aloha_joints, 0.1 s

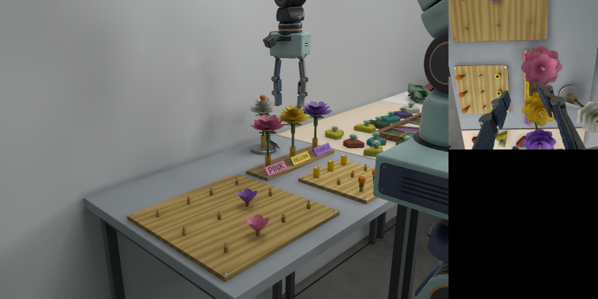R joints 18 29 7 97 -4 55 -114, 525 -114 214, 0 -1 -100, 97 25 0, 57. Torso joints 384. Base. Camera -254 817 475, 71 -62 -32, -67 -75 -4
[0.310, 0.498, 0.116, 1.690, -0.076, 0.954, -1.989, 0.41, 0.384, 0.000, 0.000, 0.000]

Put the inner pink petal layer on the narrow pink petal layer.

[0.236, 0.441, 0.116, 1.823, -0.074, 0.886, -1.848, 0.41, 0.384, 0.000, 0.000, 0.000]
